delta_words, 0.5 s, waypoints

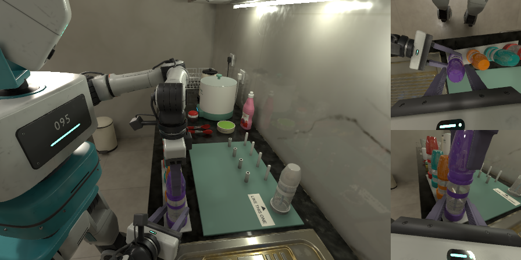R -45 532 404, 32 36 88, 94 0 -34, 53. L -46 417 405, 1 100 0, -17 0 98, 57. Base. Camera 589, 1 51 86, 100 -3 0

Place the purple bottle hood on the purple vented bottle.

R right 1 down 1 tipnear 1 close 9 L down 2 near 1 ccw 20 close 1 B499500500
